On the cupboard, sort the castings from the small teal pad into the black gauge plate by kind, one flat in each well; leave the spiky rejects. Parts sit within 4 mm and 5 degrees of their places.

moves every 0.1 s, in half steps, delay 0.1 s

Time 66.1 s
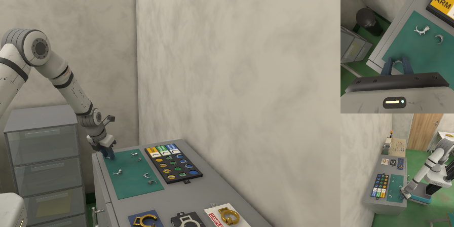C520 R437652518519592534588500452028e403526443

R499488499
R504472498
R527460497500506500500
R552460496501510501500
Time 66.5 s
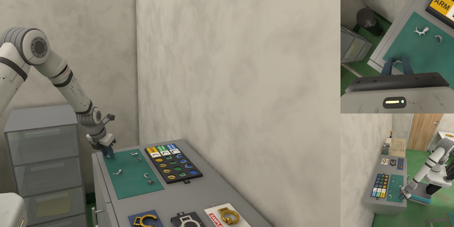C520 R437650518519592534588500452027e403524442

R582470493500516500500
R603478491500518500500
R611486491500520500500
R613494489500520500500
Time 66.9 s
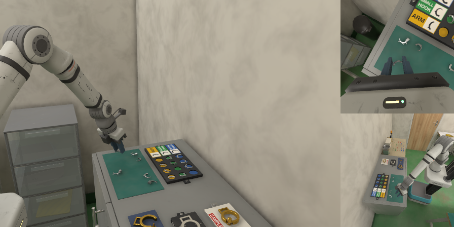C520 R452643517522592532583500444027e408523439

R613500489500520500500
R611500491500520500500
R607504490500518500500
R600508491501516499500
